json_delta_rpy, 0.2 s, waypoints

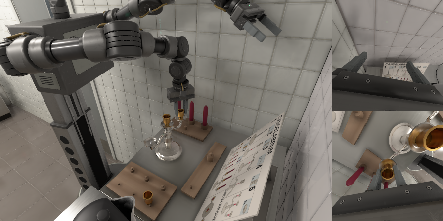R 558 0 1034, 0 0 -100, -82 -57 0, 31. L 846 4 1371, 75 -40 -53, -46 -89 2, 110. Camera 742 -690 1507, -29 79 -54, 95 31 -5

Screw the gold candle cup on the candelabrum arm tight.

{"right": {"position": {"x": -1.2, "y": -0.1, "z": 0.8}, "rotation": {"roll": 0.0, "pitch": 0.0, "yaw": 1.0}, "grip": 0.38}, "left": {"position": {"x": -0.8, "y": -0.5, "z": 0.5}}}
